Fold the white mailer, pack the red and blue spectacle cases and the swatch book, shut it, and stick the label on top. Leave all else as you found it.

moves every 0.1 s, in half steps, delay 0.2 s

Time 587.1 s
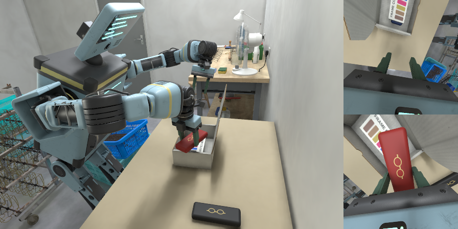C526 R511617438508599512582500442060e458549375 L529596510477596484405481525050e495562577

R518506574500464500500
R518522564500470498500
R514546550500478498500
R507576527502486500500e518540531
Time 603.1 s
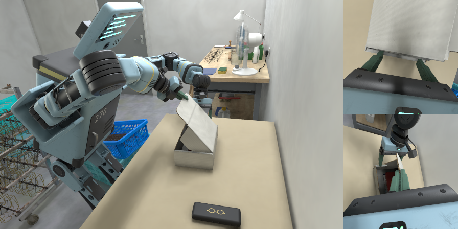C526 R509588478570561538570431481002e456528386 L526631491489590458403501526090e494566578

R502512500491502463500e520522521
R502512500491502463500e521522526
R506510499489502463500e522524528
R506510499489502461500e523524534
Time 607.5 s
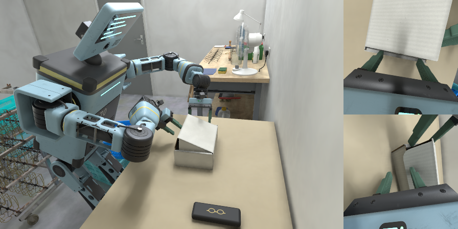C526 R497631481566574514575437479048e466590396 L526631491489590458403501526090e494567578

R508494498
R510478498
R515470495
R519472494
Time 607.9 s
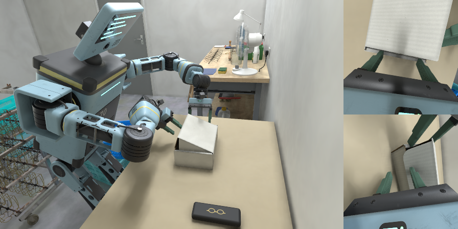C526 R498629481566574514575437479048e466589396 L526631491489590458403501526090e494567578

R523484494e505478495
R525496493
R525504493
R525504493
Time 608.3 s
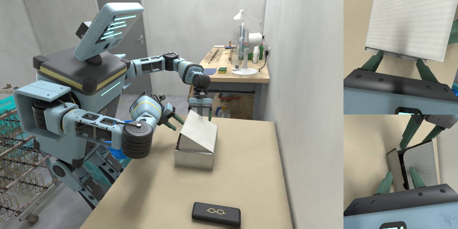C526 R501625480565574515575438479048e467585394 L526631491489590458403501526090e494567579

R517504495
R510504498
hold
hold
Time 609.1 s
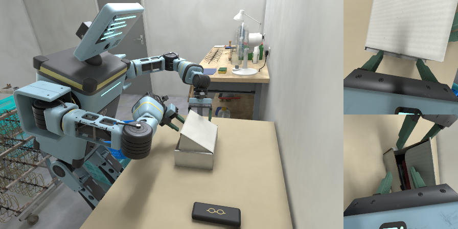C526 R503627479566574515575437479048e466587394 L526631491489590458403501526090e494567579

R494530501
R493526503
R483510507
R474490511500498502481
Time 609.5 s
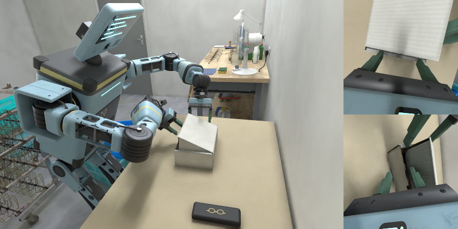C526 R501632480566574514575437479048e466590395 L526631491489590458403501526090e494567579

R483452507
R500418502500500502470e513450504
R520404496e512438500
R535408493500500502485e509442494
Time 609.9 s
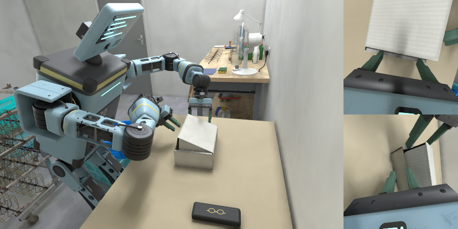C526 R497622481565574515575438479015e467585396 L526631491489590458403501526090e494567579

R562434484
R579462479
R558484485
hold
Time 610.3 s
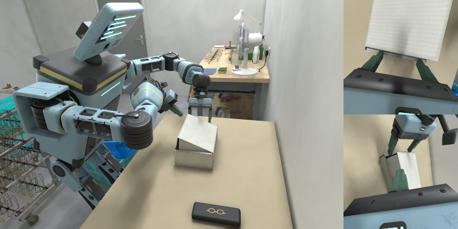C526 R508606478565575515576438479000e468576394 L526631491489590458403501526090e494567579

hold
R504504499
hold
hold
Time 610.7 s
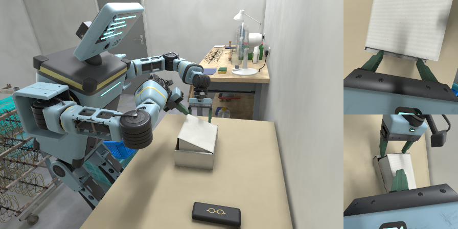C526 R510606478565575515576438479000e468575393 L526631491489590458403501526090e494567579

R506504499
R510506498
hold
hold
hold
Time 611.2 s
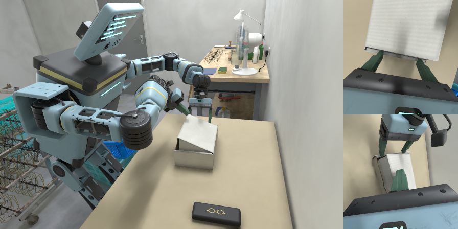C526 R511606477565575515576438479000e468576393 L526631491489590458403501526090e494567579

R508528498
R510550498
R506556499501500504500
R500550502
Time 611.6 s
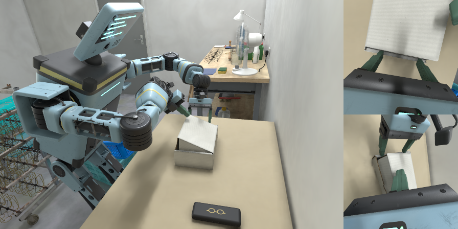C526 R512611477565575515576438479000e468579393 L526631491489590458403501526090e494567579

R496548503501500506500
R496548503
R498546500501500504500e496516499
R498544500501500504500
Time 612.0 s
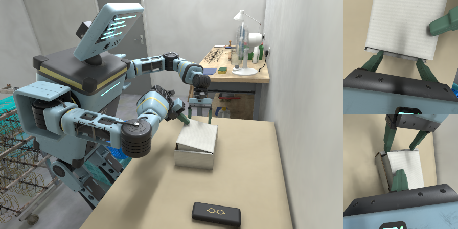C526 R510621478563577515578441479000e466584393 L526631491489590458403501526090e494567579

R500534500501500504500
R502526500
R504520499
R504518499
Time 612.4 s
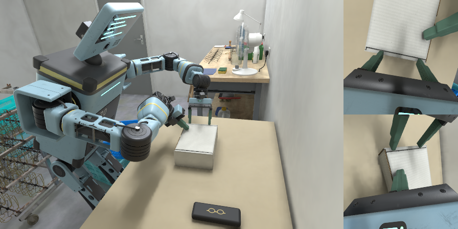C526 R510628478561577516579442479000e466587393 L526631491489590458403501526090e494567579

R504516499
hold
hold
R493480487 L499498516506502499490
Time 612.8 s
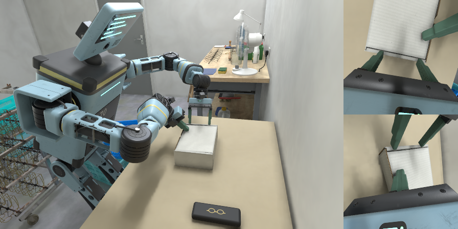C526 R510629478562577516578442478000e465588393 L526631491489590458403501526090e494567578

R485448472498500502511 L498456533506502499470e485472527
R479436453 L500412545502500498500e477454537
R472446438500500500513 L496408554
R470456430 L499446537
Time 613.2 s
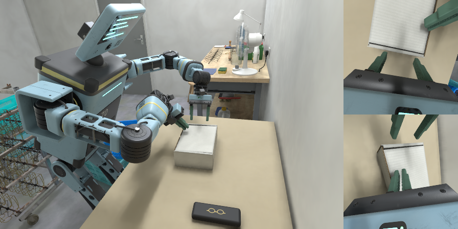C526 R507620472561578515579442479011e465583387 L527622497489591460404500526060e491562583

R475464434500500502500 L500486512
R488478458
hold
hold
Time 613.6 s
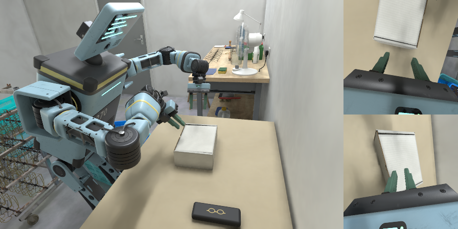C526 R502612459561578516579442479021e459579375 L526615501489591461404500526060e489559587

L500502502
R500502500
hold
R498500500
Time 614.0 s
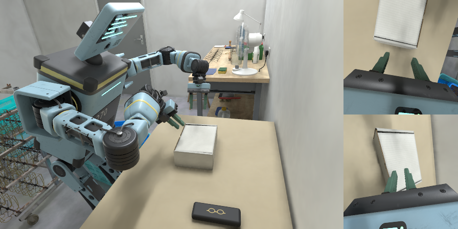C526 R502612459561578516579442479021e459579375 L526615501489591461404500526060e489559587

R496500499 L502504500
hold
hold
hold
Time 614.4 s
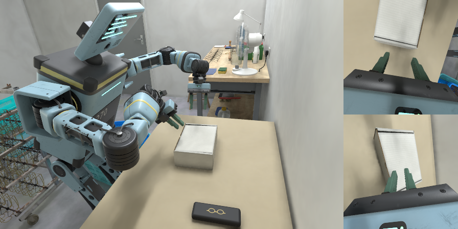C526 R501612459561578516579442479021e459579374 L526615501489591461404500526060e489559587

R500500455498500500503 L506500499492500502480
R498498407496500499507e444486419 L512500498482498503460
R496496385496498499500 L514500497478498504500
R497496387494498499504 L513498495478498504460
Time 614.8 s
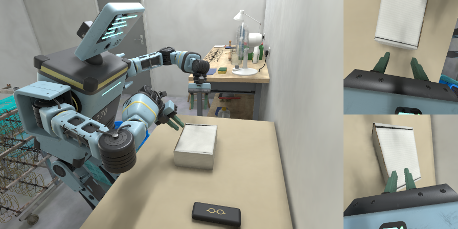C526 R501612450561578514579442480028e453578366 L528615501489589455403501526043e488561588

R497496389494500499500 L514500497478498504471
R497498391494500501504 L514500499478498504500
R497498389494500499500 L508500500
R497498389494500499504 L504500499496500501500
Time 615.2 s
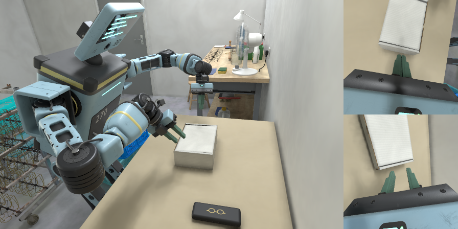C526 R500611425562578512579441483036e435575349 L531615501487580441403502524000e487565590

R497496389494500499500e408480455
R499496388494500499503
R499496388494500499500
R499498390494500501504
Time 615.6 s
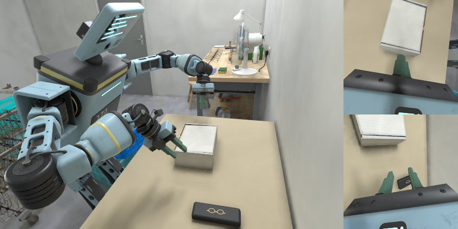C526 R500610401562578508578439486043e414572339 L531615501487579440403502524000e487566591

R501500390494498501500
R503502389494498499504
R505502387494500499500
R507504389494500499500
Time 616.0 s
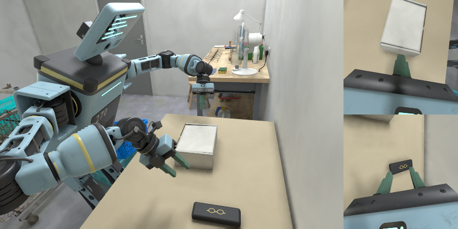C526 R500609377562578506578438489051e399570335 L531615501487579440403502524000e487566591

R512506392494500499500
R516508391494500499505
R518510393494500499500
R520512392494500499500e502494500
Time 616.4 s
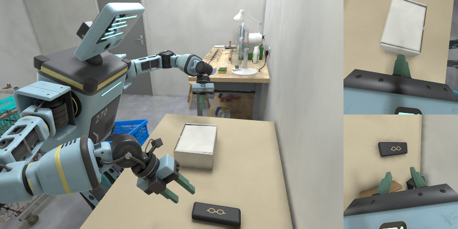C526 R503610353563578502578437492056e393570335 L531615501487579440403502524000e487566591

R522514394494500499500
R526512393493500497507
R526516393494498499500
R524516393494498499500
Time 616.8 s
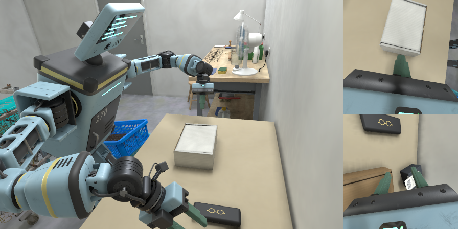C526 R508613329564577499577436495063e396570335 L531615501487579440403502524000e487566591

R524516393494500499500
R524514402494500499500
R515508440
R506504480
